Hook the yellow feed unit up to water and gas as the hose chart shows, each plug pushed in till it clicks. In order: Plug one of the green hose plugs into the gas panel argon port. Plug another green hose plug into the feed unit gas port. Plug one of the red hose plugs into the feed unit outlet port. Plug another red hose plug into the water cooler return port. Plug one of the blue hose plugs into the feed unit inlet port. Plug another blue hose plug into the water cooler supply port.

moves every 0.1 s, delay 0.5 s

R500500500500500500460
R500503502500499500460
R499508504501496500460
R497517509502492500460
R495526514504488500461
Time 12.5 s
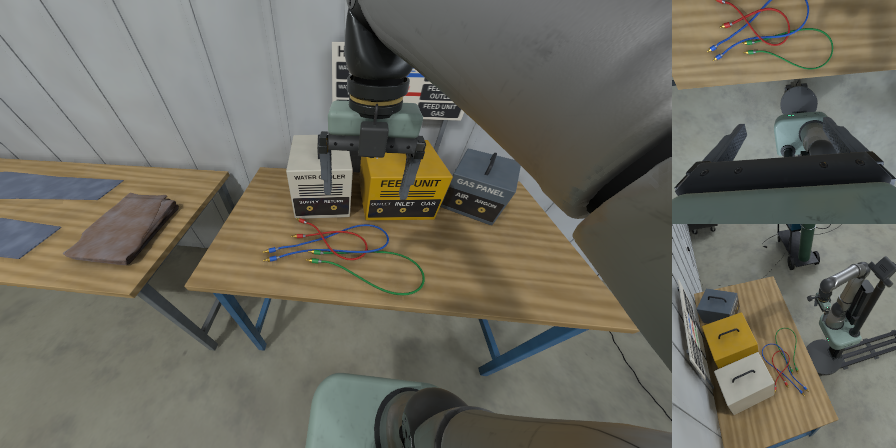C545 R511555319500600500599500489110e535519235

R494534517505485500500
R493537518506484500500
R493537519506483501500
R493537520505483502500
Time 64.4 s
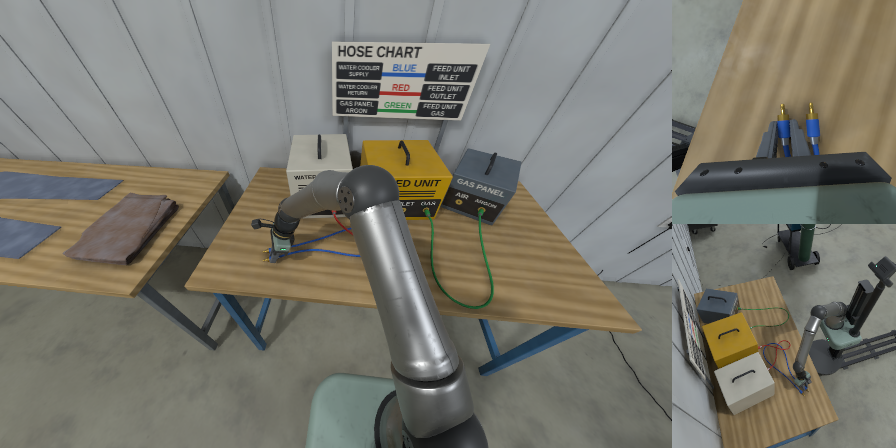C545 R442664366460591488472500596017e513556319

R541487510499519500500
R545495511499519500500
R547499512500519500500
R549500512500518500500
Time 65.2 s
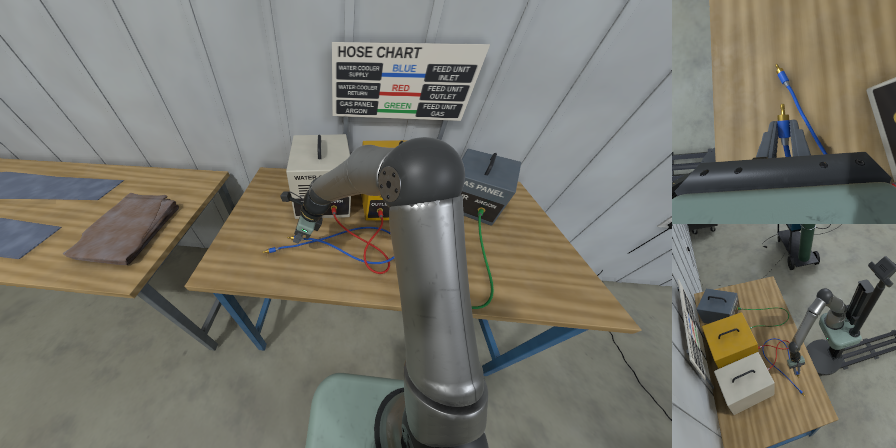C545 R471644374458590508519500598017e528537303

R549501511500518499500
R550501512500518499500
R549501511500519500500
R550501511500519500500
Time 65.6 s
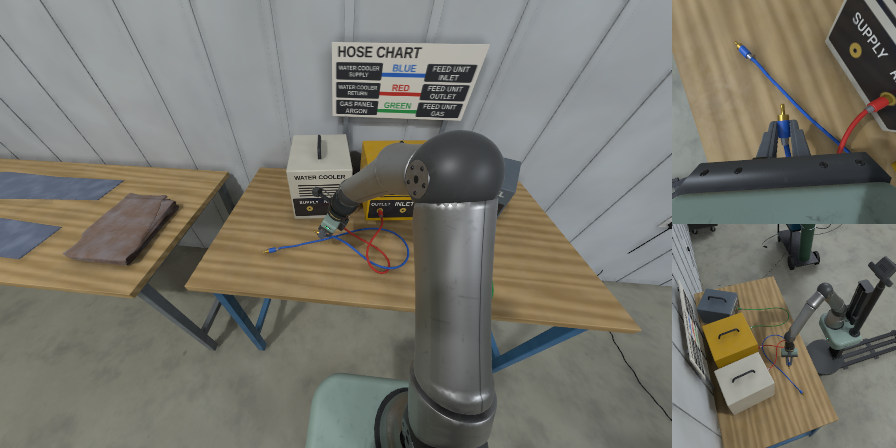C545 R490645378462591518543500590017e533534300

R550501511500519500500
R550501511500519500500
R550501511500519499500
R550501511500518499500
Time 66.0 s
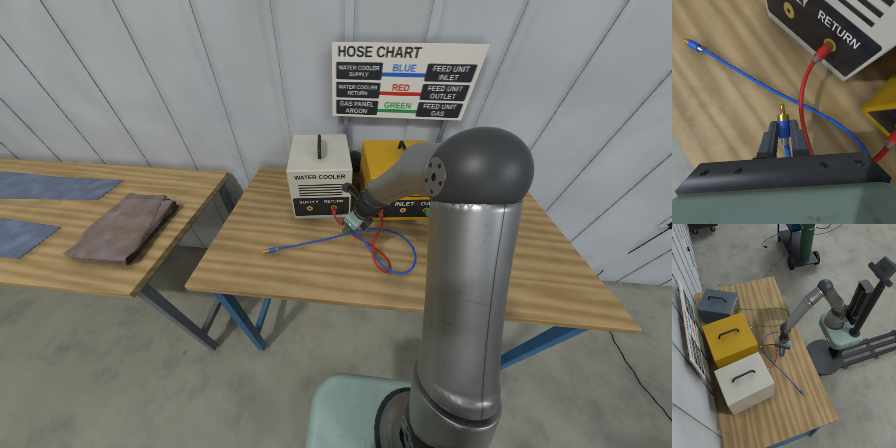C545 R512645383469591528566500575017e537533298

R549502512500518500500
R546505516501519500500
R542508521500519499500
R535511525500517499500e495517524
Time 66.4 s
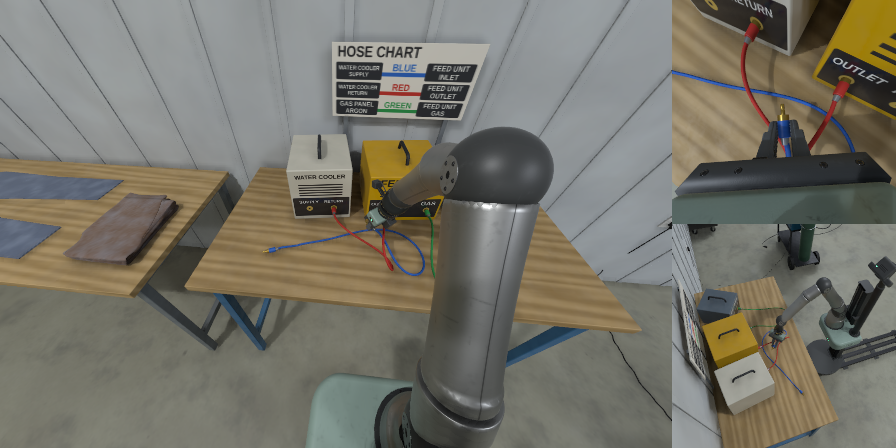C545 R537645388479591537587500549017e542533299

R526513526501514500500e494519525
R516511521501510500500e496516519
R509508514500507499500
R505504508500504499500
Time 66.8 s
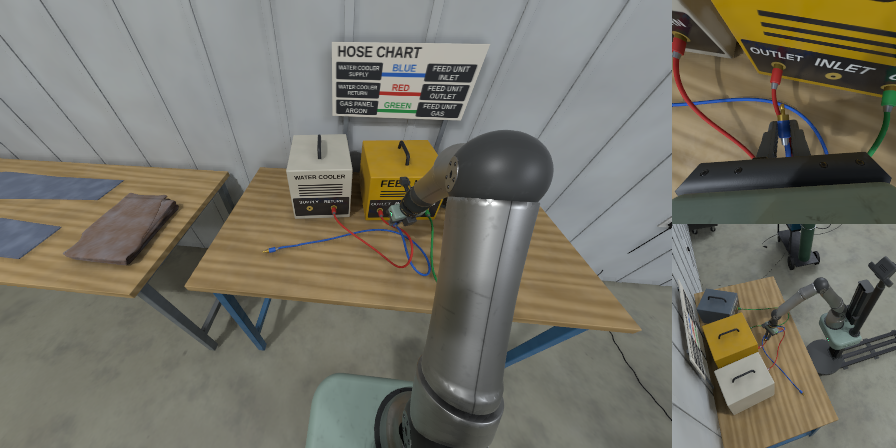C545 R558647394490591541597500522017e545537304

R501502504
hold
hold
hold
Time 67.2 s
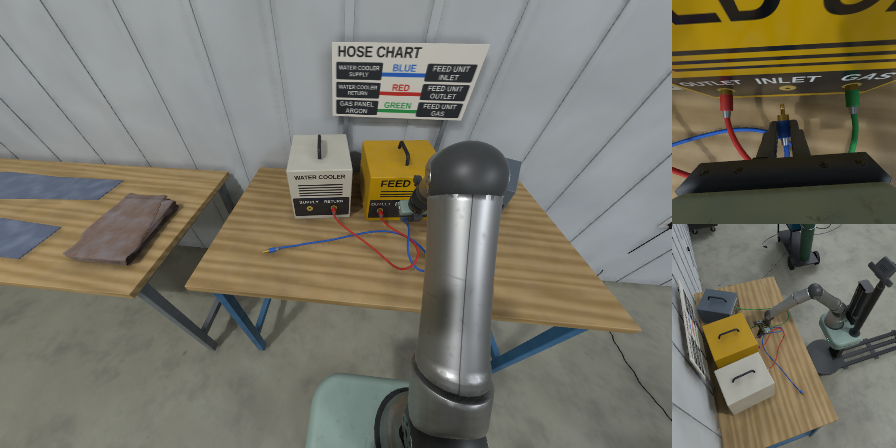C545 R567652403498591542600500505017e543543311

hold
hold
R500500504
R500500508
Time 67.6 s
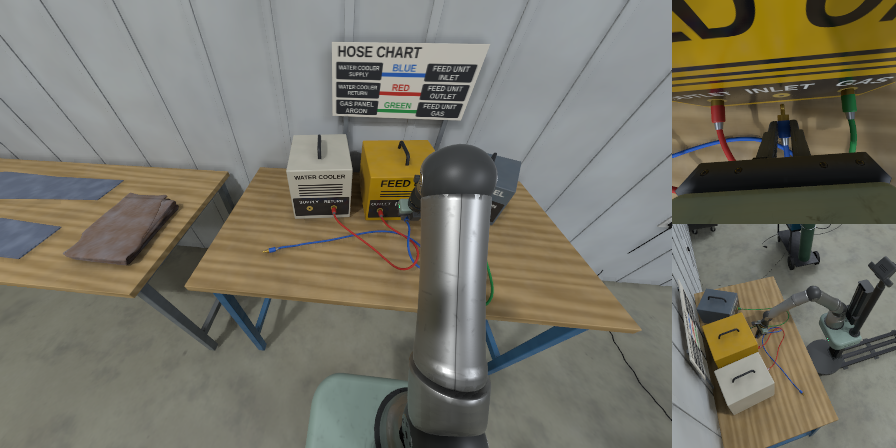C545 R569653406500591542600500501017e542545314

R500501509
R500500507
R500499507
R499500507
R500500508
R500500509
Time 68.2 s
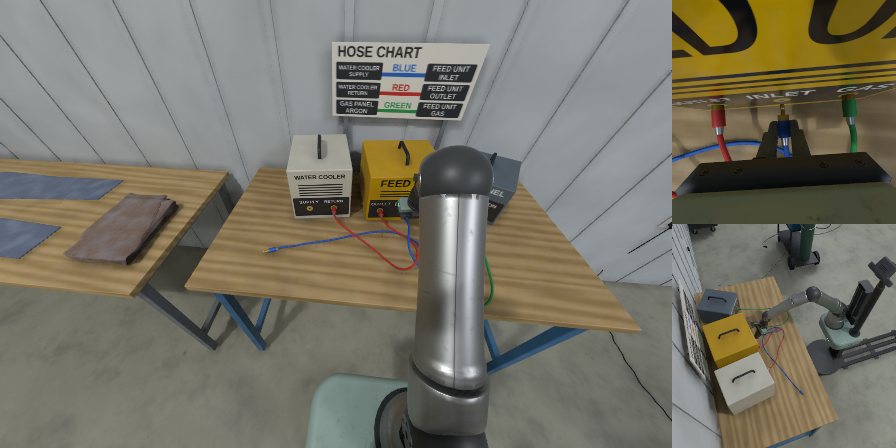C545 R569653408500591542600500501017e542546315

R500500510
R500500511
R500501513
R500501513
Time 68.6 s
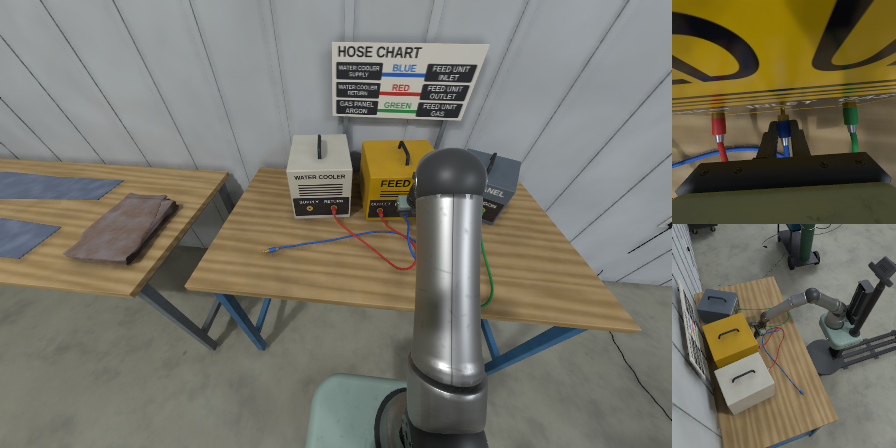C545 R569653411500591542600500501017e541548317

R500501510
hold
hold
R500501507
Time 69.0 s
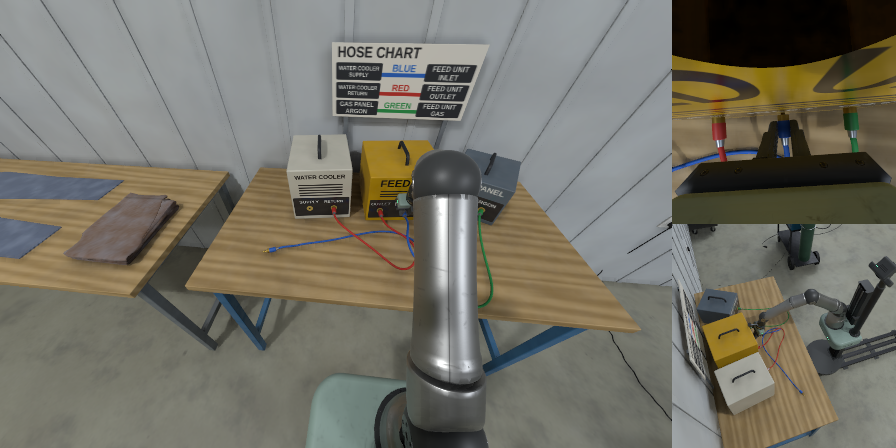C545 R569653413500591541600500501017e541549319

R500501504
R500501501
R500500499
R500500498
hold
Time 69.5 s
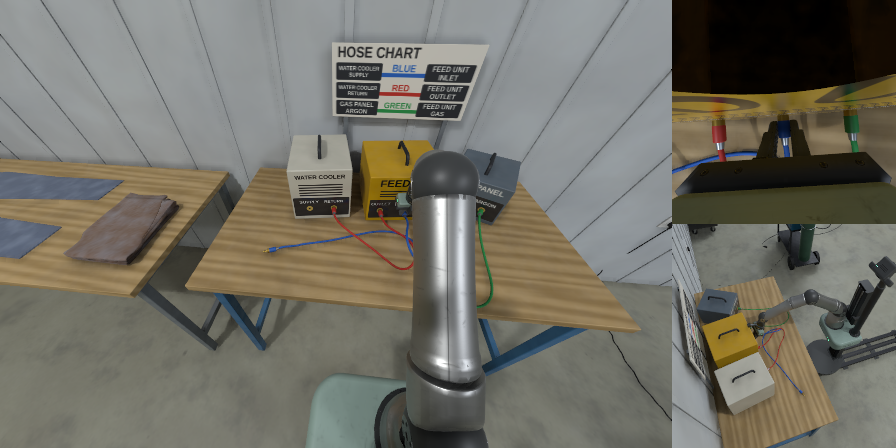C545 R569653413500591540600500501017e541550319

hold
R500500498500500501513
hold
hold
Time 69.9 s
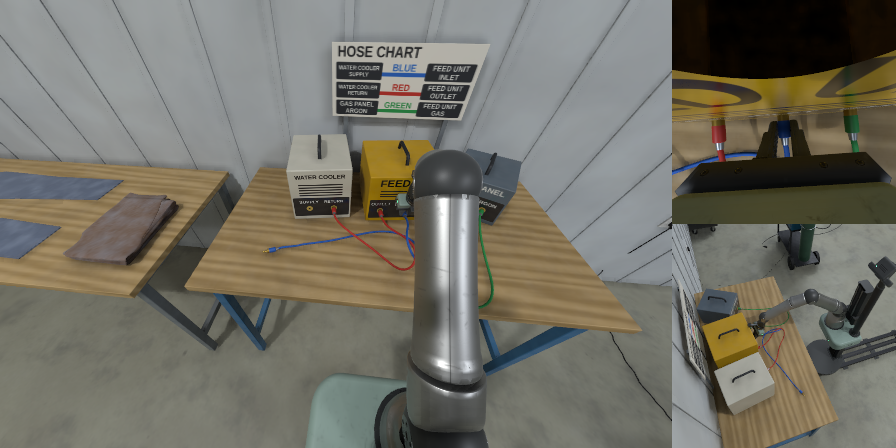C545 R569653413500591542600499501017e541549318

hold
hold
hold
R500494497
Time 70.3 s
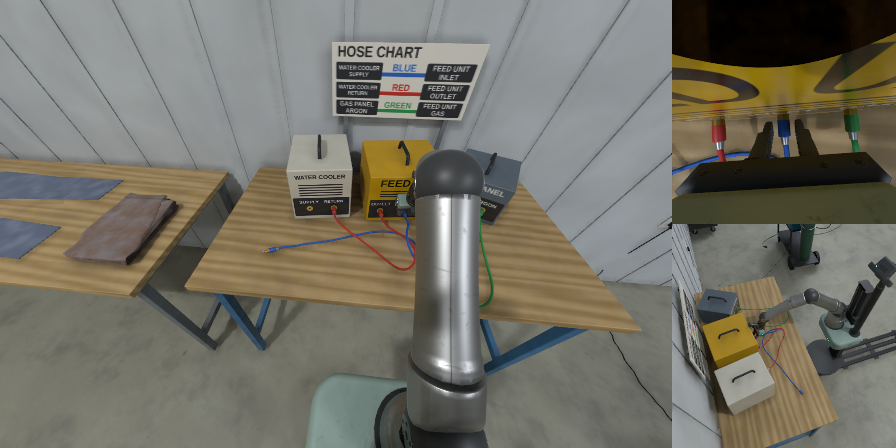C545 R569653412499591542600500501030e542549318

R498487492500499500500
R490481485500495500500
R481480479500490500500
R472484477500486500500
R465491479500483500500
R460496484500481500500
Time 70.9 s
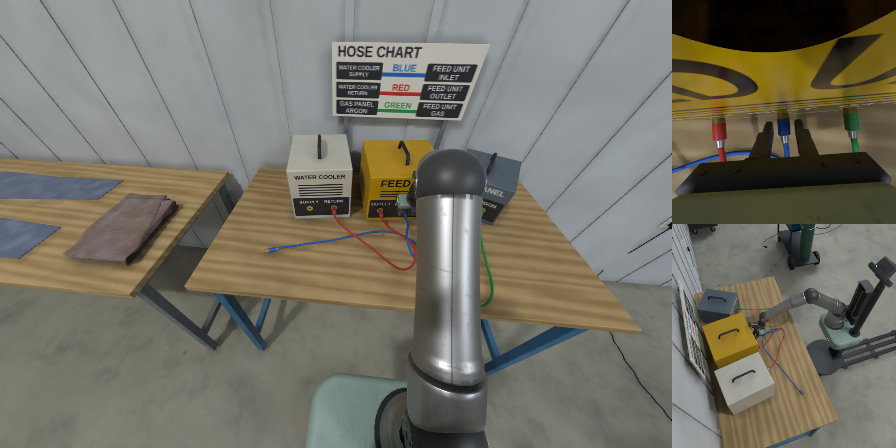C545 R569652412499591542600500501030e542548317

R458498488500481500500
R458500491499482500500
R458501492499482500500
R457501492500481500500
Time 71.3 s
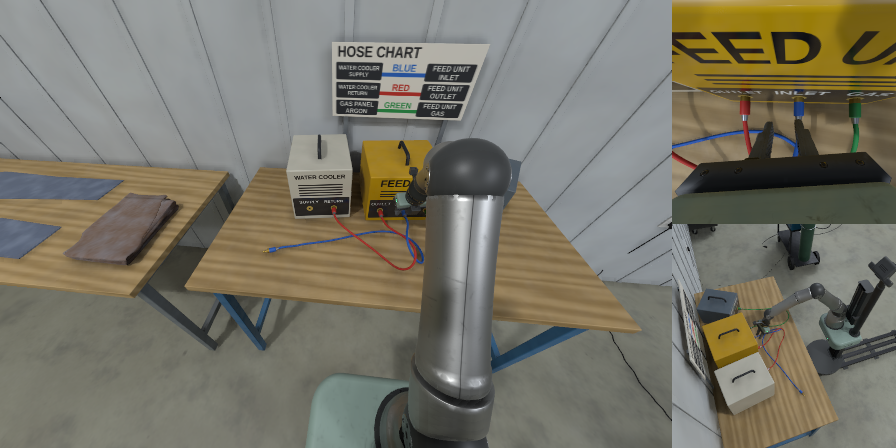C545 R561644404494590542599500515030e542540308

R457501492500481500500e493500500
R457501493500481500500e491501502
R457501493500482501500
R458501492500482501500
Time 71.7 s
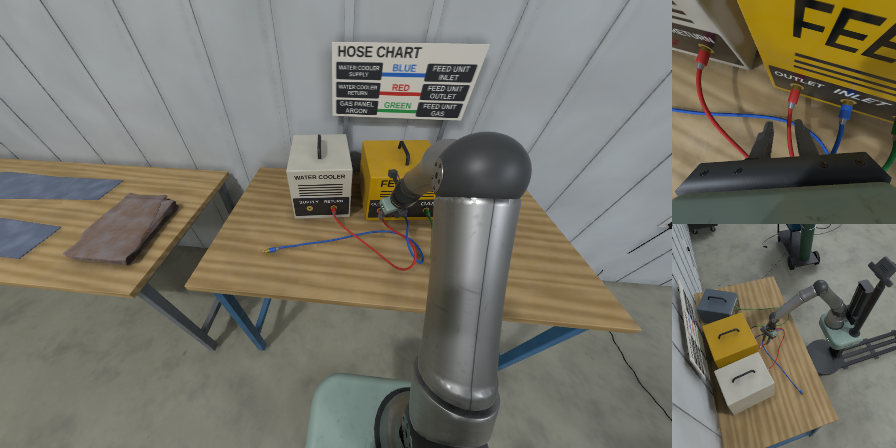C545 R540643398481591538589500545030e541536303

R458501492500482500500
R457501492500481500500
R458500492500481500500
R459500492499482500500
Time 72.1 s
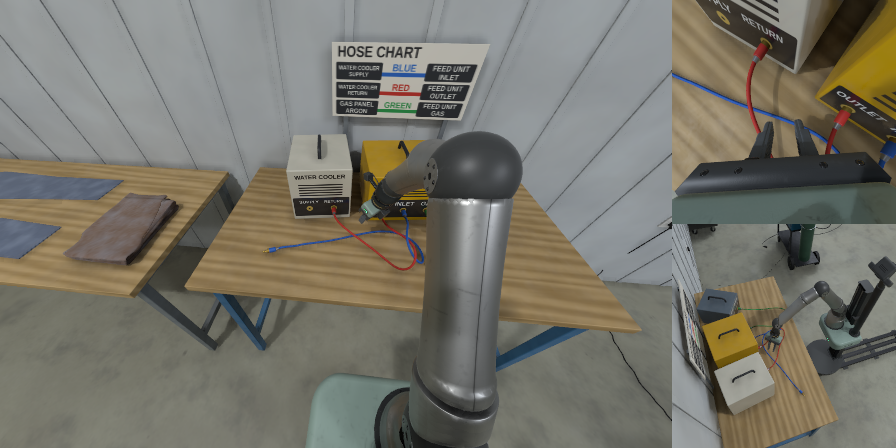C545 R524643395473591532575499566030e538536303

R458501492500482500500
R458501492500482500500
R458501491500482501500
R459501492500482500500
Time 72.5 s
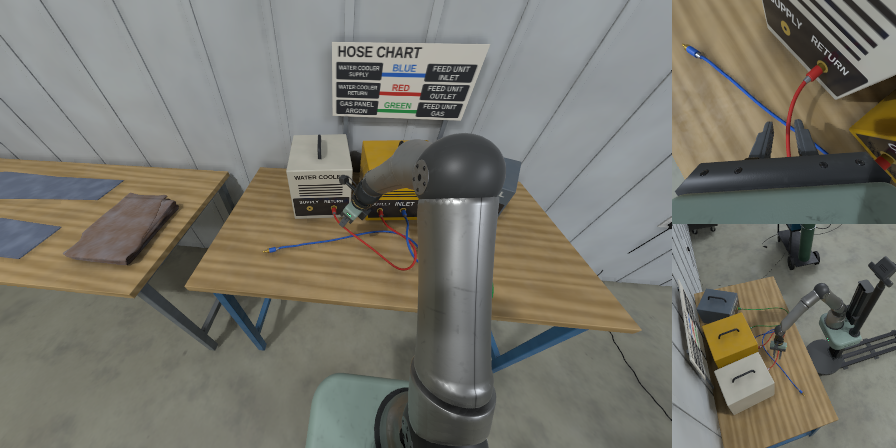C545 R502644391464591522550500586030e535538306

R459501492500481500500
R459501491500481500500e482513510
R460503491500482500500e481514510
R461505491500482500500e482516511
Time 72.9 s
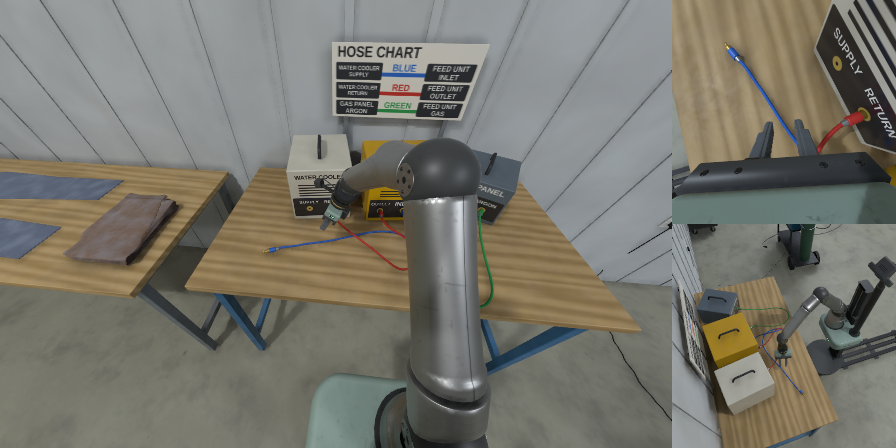C545 R484644387459591510525500597030e530541310

R464507492500482501500e483517512
R468509492500484501500e484517512
R473509493500486500500
R481508495500490500500
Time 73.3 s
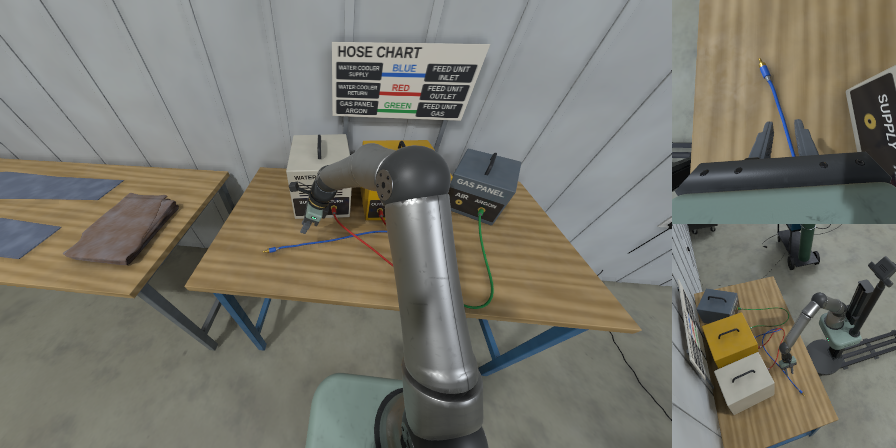C545 R468644384458591500499500600030e525545313

R488506497500494500500
R494503498500496500500
R497501499
hold
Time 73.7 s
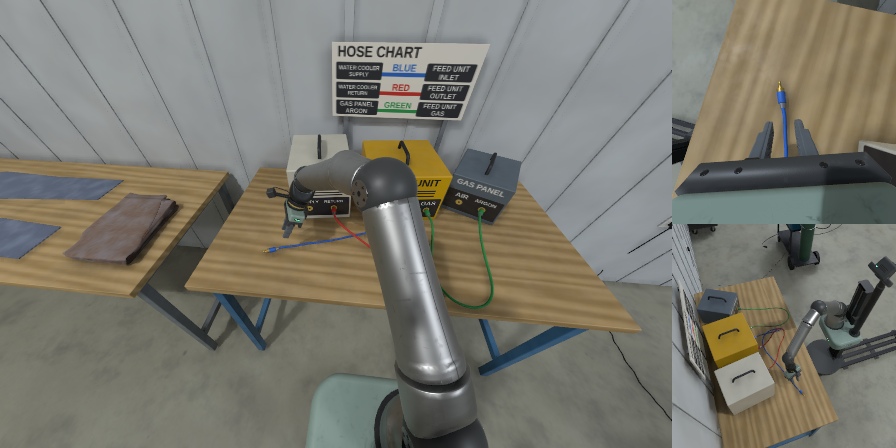C545 R452647380459591489473500596030e517553318

R500500500
hold
hold
hold
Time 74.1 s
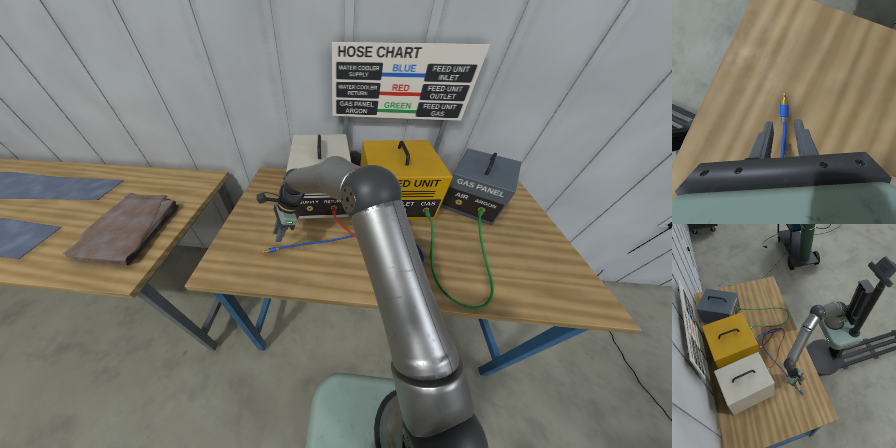C545 R446650379461591484462500592030e513557320

R497506499500502500500
R494513498500504500500
R491520496500505500500
R490524496500505500500
R491523496500503500500
R492519497
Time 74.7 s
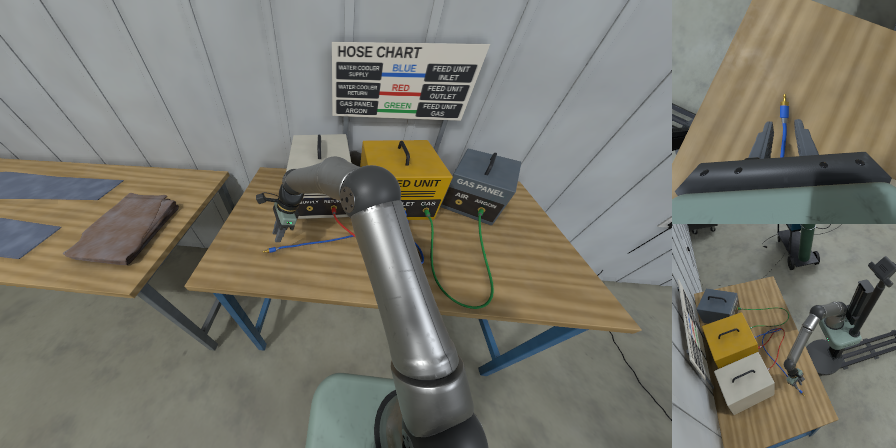C545 R446650379461591484462500593030e513557320

R494514498501501500500
R496512499
R498506499
hold
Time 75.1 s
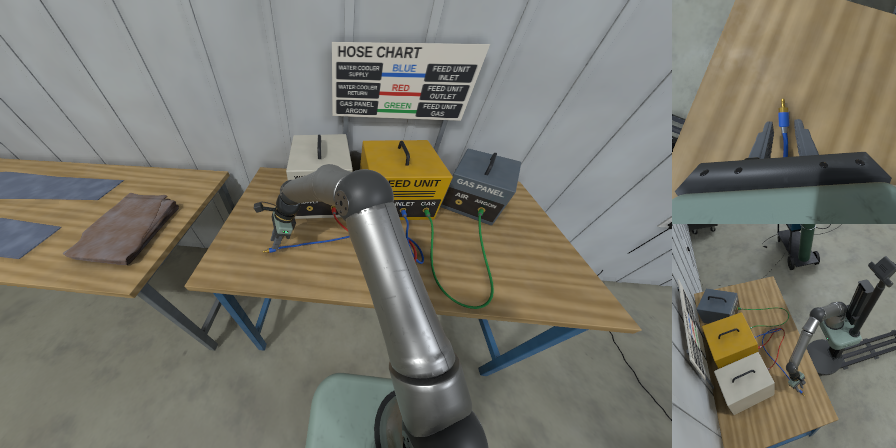C545 R441661377460591486469501595030e510561322

hold
R500500500500500500470
hold
hold
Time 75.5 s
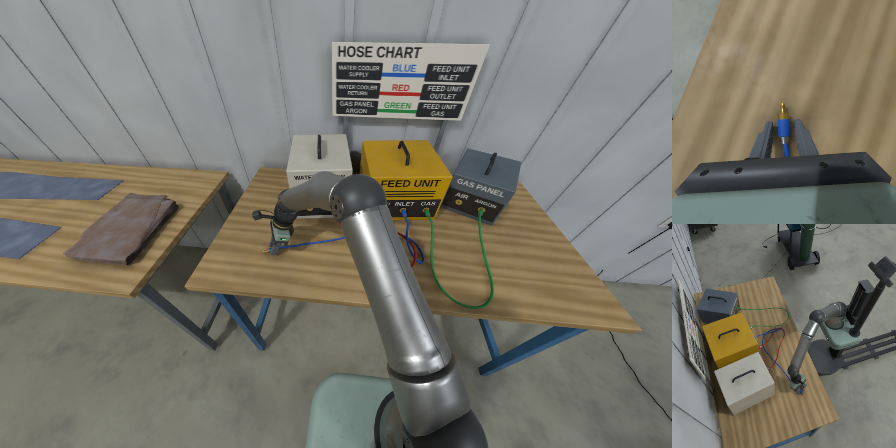C545 R439666376460591487470500595030e509563323

hold
hold
hold
R503493501
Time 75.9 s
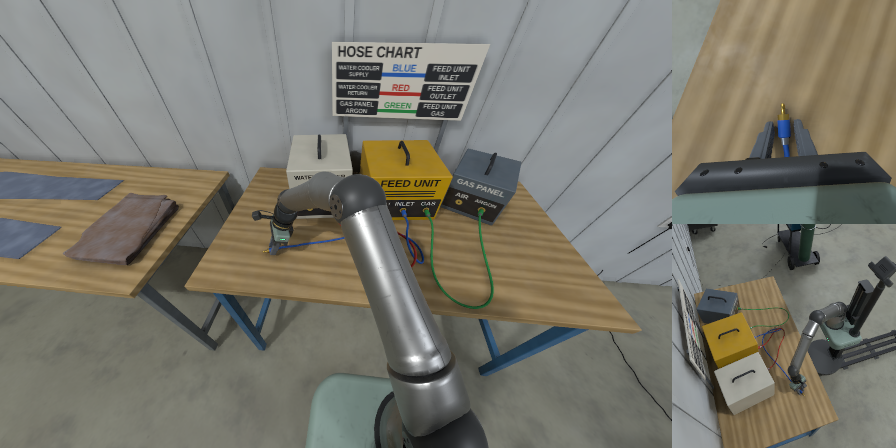C545 R439665376460591488470500595017e509563323

R507485503500501500500
R514473507500505500500
R519465511499510500500
R520464512499515500500
R518470512500518500500
R515478511500519500500
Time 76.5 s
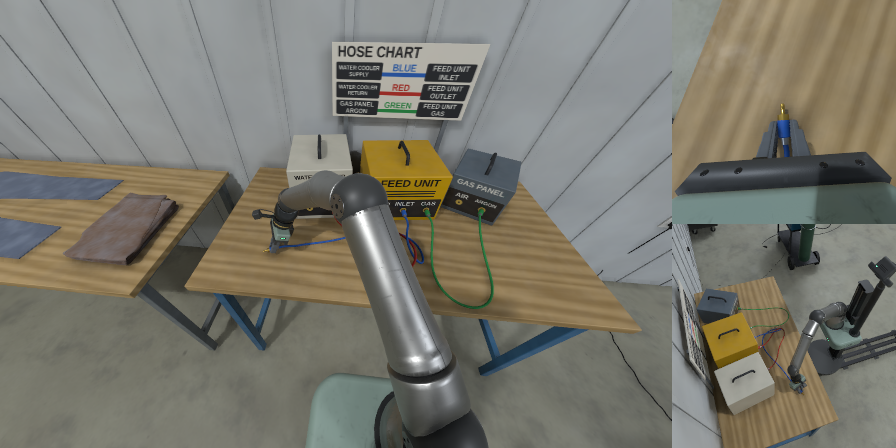C545 R440663377460591488470500595017e509562323

R512487509500519500500
R509495508500518500500
R507498507500518500500
R507500506500519500500
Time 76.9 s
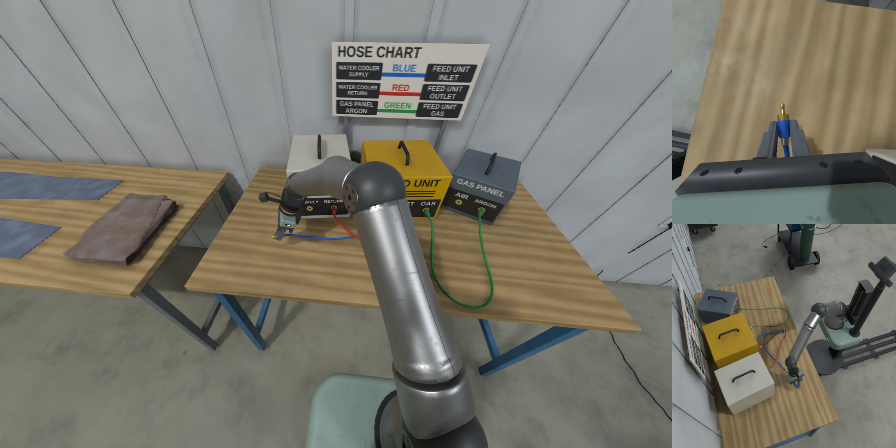C545 R449648382458591496491500600017e515551316

R507500506501519500500
R507501506501519500500
R508501506500519500500e489495489
R508501505500518500500
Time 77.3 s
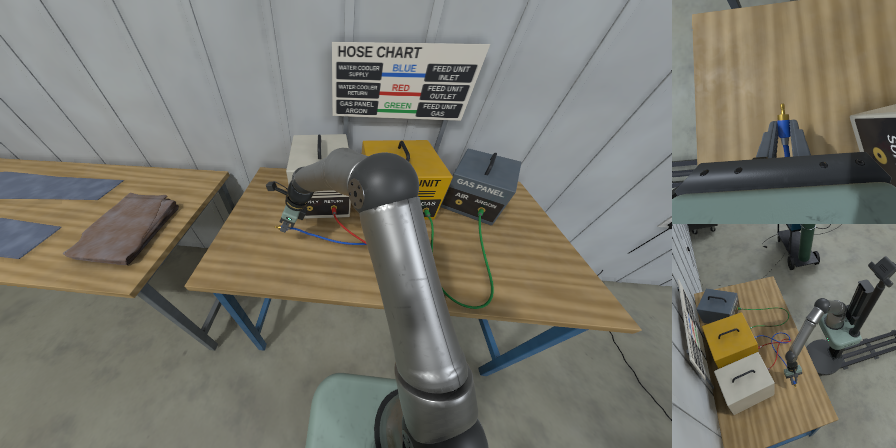C545 R453644385458591506516500599017e516547312

R507501505500518499500
R508501506500519499500
R507501505500519500500
R508500505500519500500
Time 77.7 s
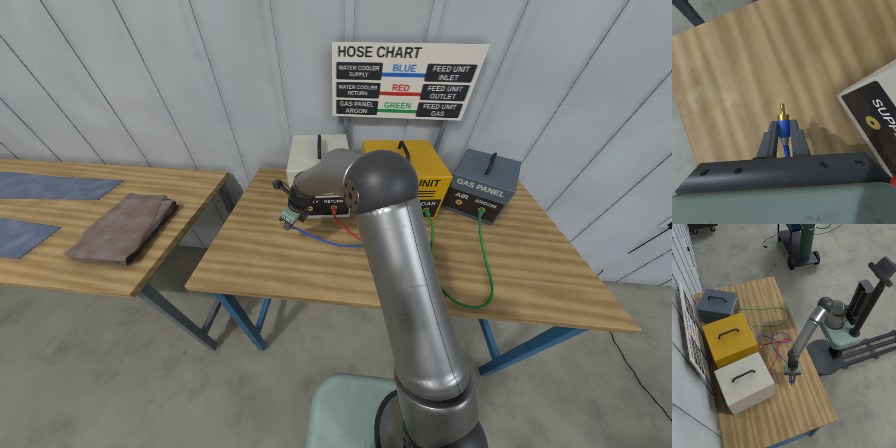C545 R456644388462590519544500590017e514544308

R508500506500519500500
R508501505500519500500
R509501505500518500500
R508501506500518499500
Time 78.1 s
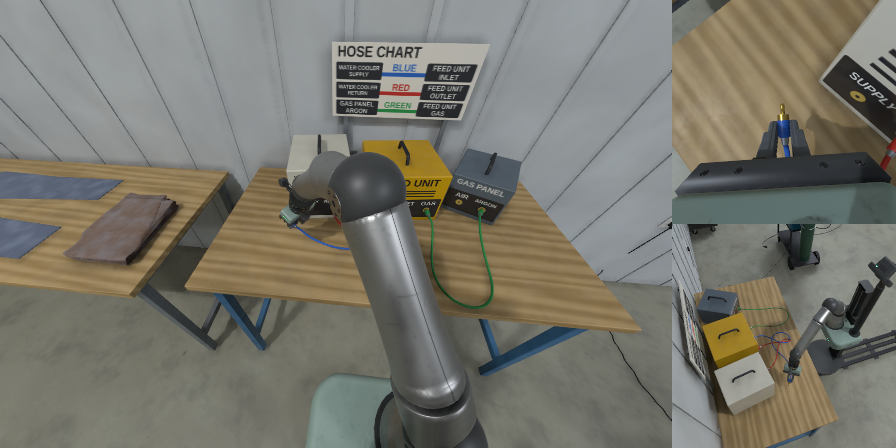C545 R460645390470591530570500571017e507542303

R509503508500519499500
R510506512500519500500
R512508518500519500500
R512511525500517500500
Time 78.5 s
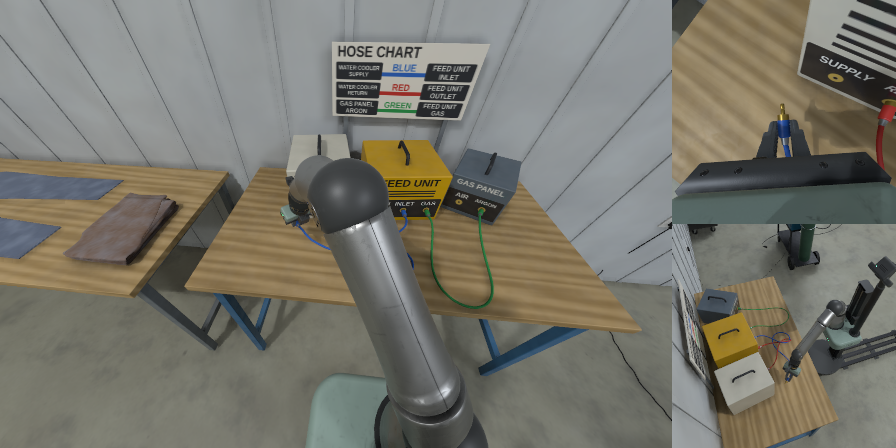C545 R464645393479591537588500548017e501543299

R511513528501514500500
R510511523501510500500
R506508515500506500500
R504504509500503500500
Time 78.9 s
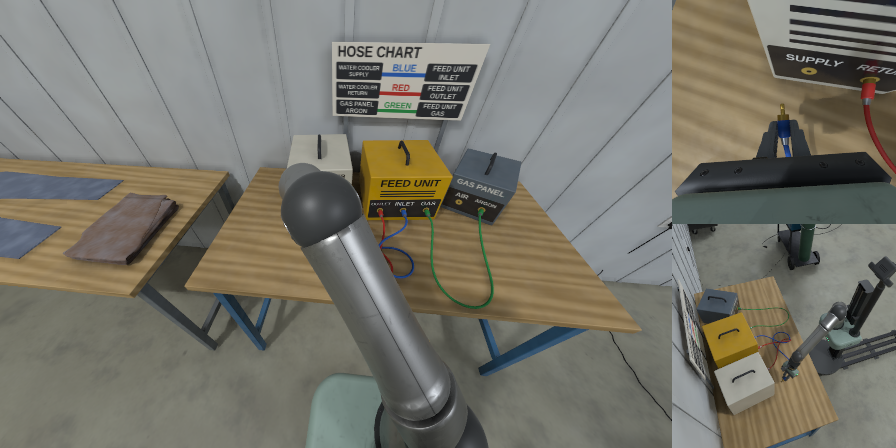C545 R468647398491591541598500521017e492548299

R502502504500502500500
hold
hold
hold
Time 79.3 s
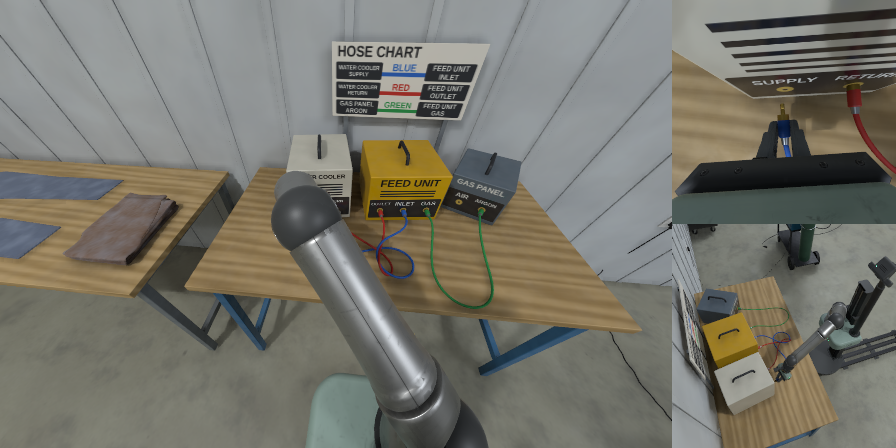C545 R472652407497591542600500506017e488555304

hold
hold
R500500504
R500499508
R500500509
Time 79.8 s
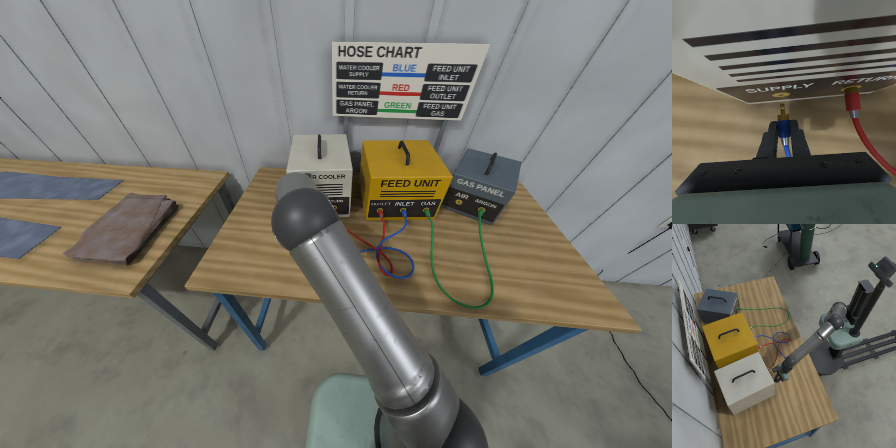C545 R473653409499591542600500503017e488557305

R500500508
R499500508
R499500507
R500500508
R500500510
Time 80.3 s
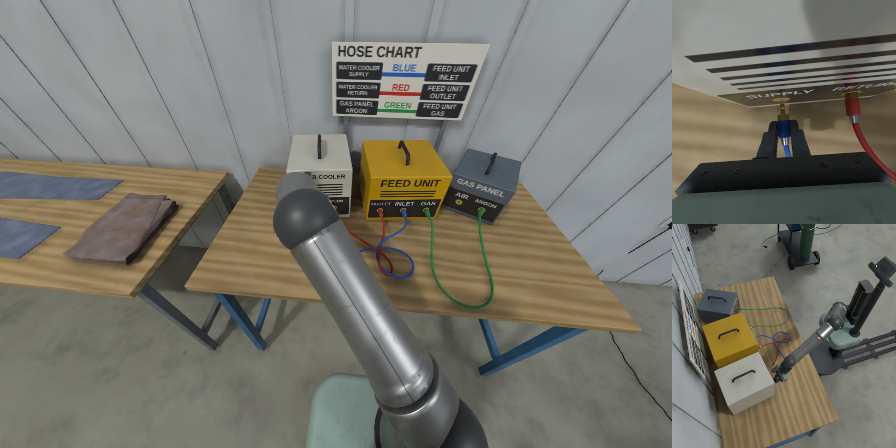C545 R473652412499591542600500503017e488559307

R500500510e498507505
R500500511
R500500513
R500500514
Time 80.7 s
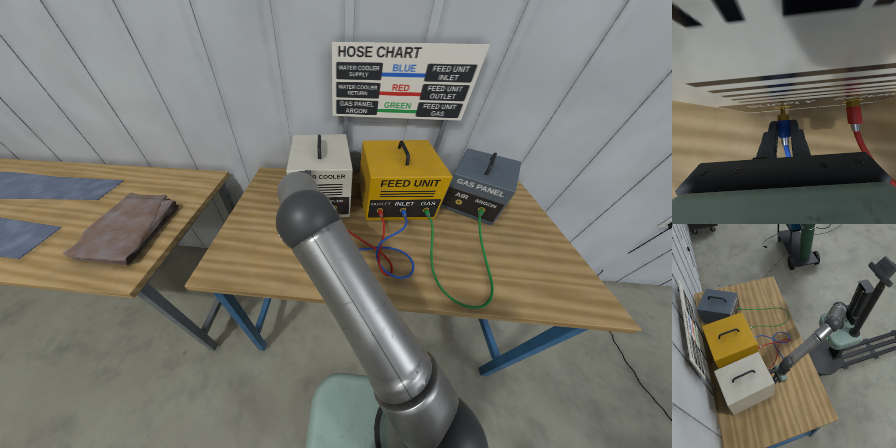C545 R473652414499591542600500503017e488561309

hold
hold
R500500507
R500500504
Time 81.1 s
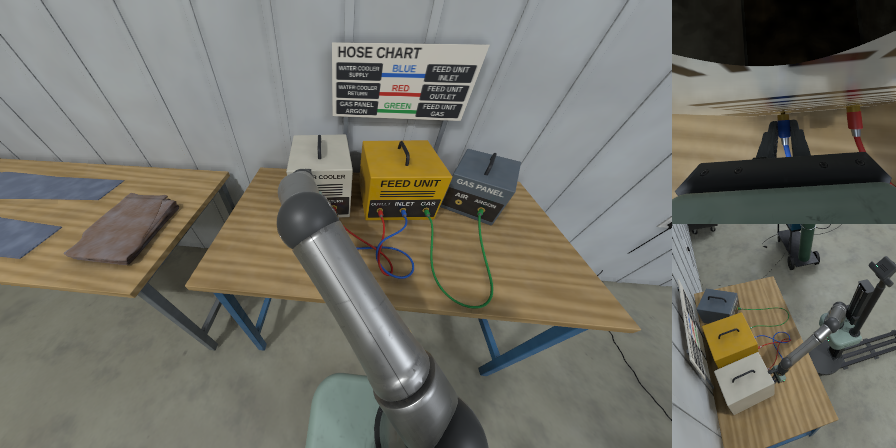C545 R473653416499591541600500503017e488563311

R500500501
R500500499
R501500498
hold
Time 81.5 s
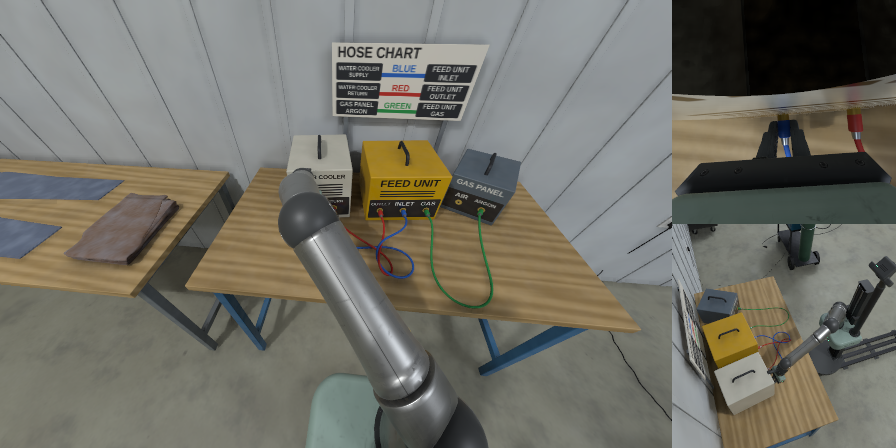C545 R473653417499592540600500503017e488564312

hold
R501500499500500500513
hold
hold
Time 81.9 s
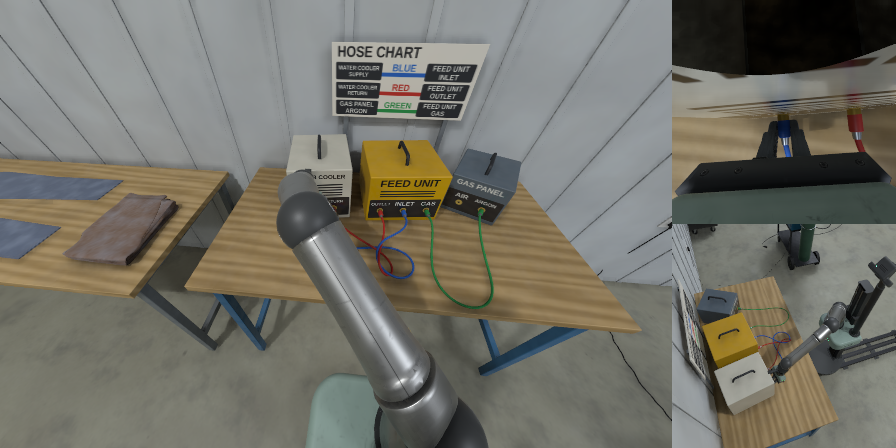C545 R473653416498591542600500504017e488562310

hold
hold
hold
R500493496
R501485491
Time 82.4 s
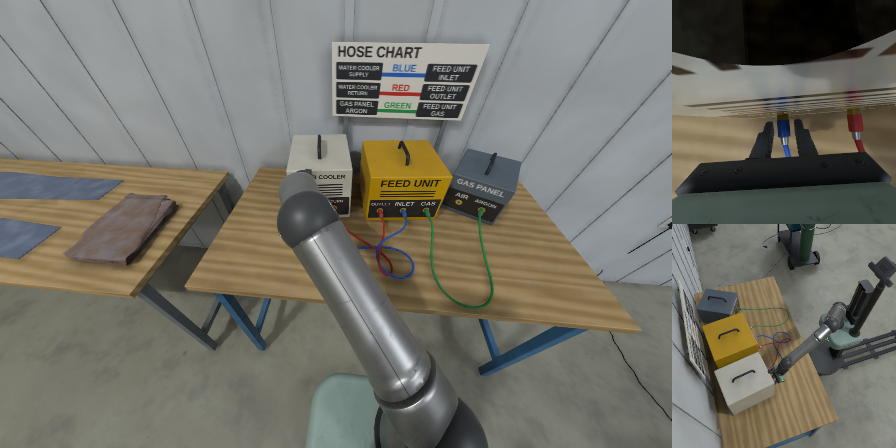C545 R473653416498591542600500504030e488562310

R507477482
R515473473499500500500
R523471466498500500500
R527474463498500499500
R528476461498500499500
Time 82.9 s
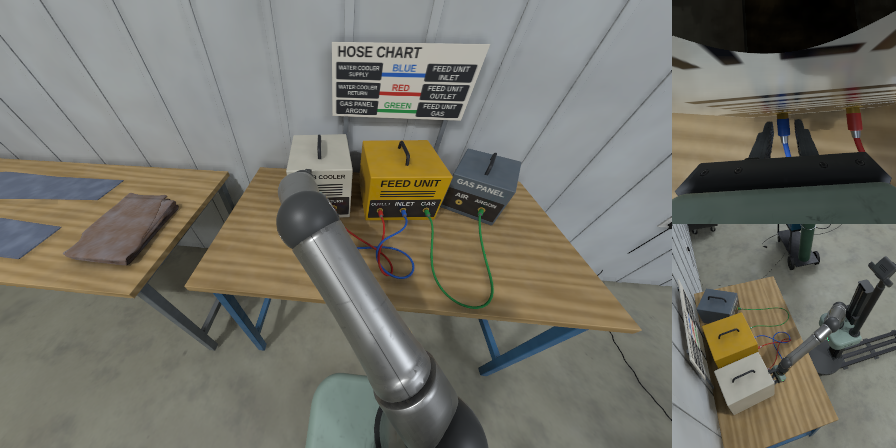C545 R473652415498591542600500504030e488561309

R529476461497500500500
R527477465
R523481470498500499500
R516486478498500499500e511487480
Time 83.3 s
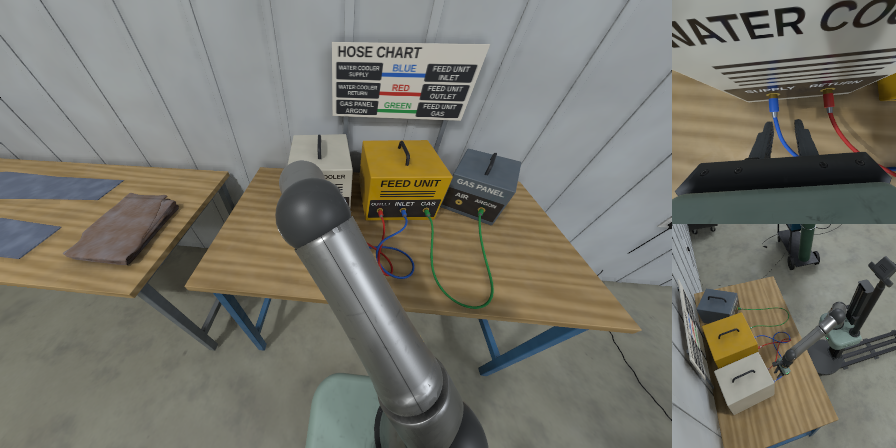C545 R479640404498591542600500504030e492548299

R511491486
R506496493
R503498497
hold
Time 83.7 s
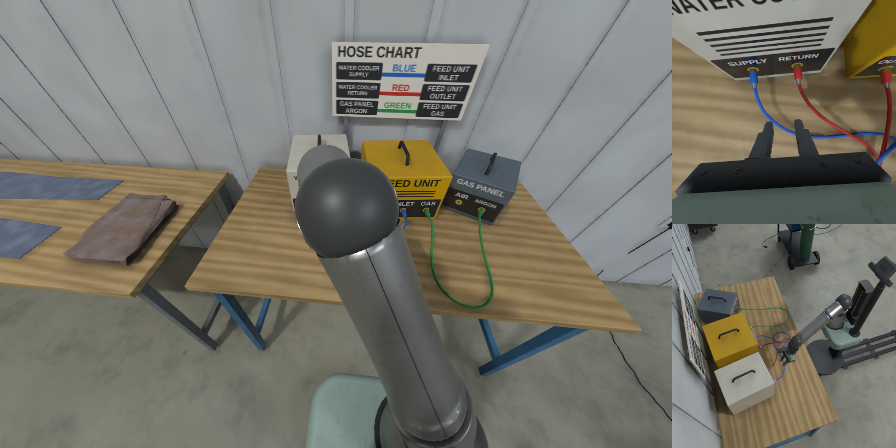C545 R491630388498592539600501504030e502534285

hold
hold
hold
hold
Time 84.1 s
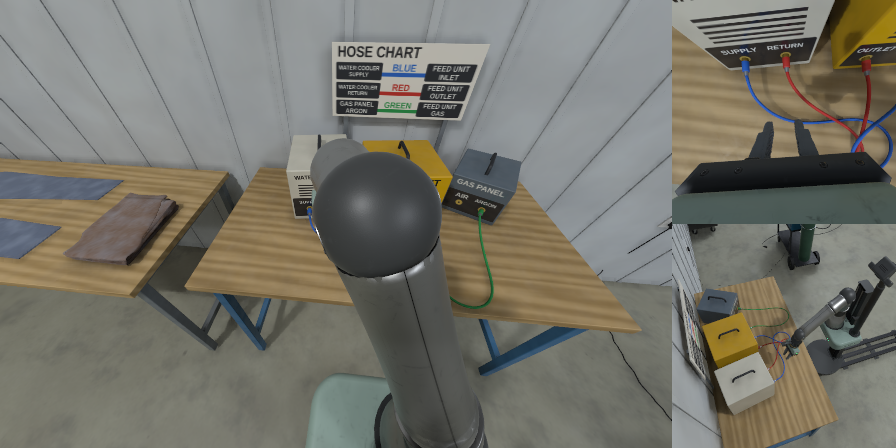C545 R496625381498593538600500504030e507529279

hold
hold
hold
hold
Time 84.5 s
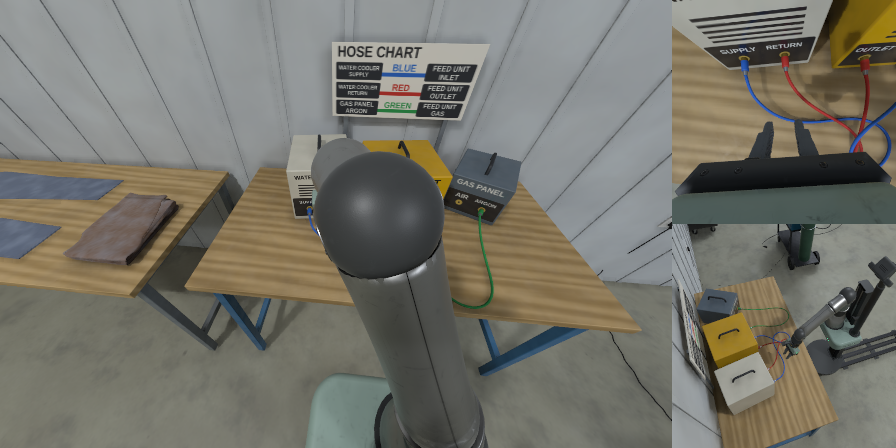C545 R496625380499593538600500504030e507529278

hold
hold
hold
hold
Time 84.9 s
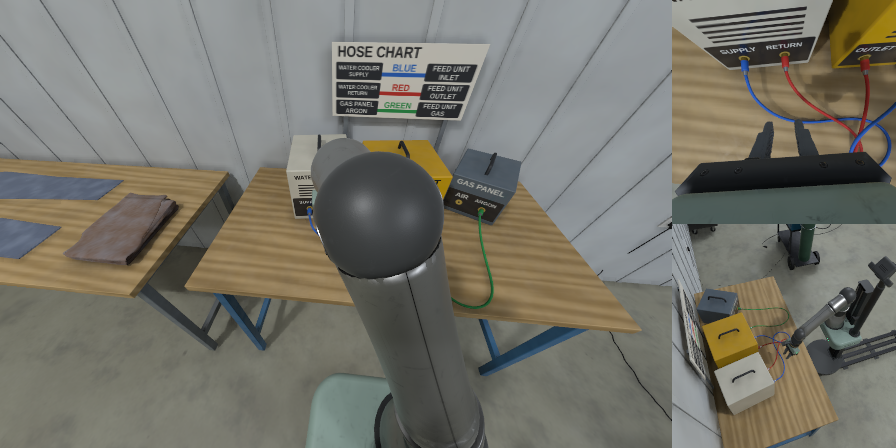C545 R496625381499593538600500504030e507529279

done
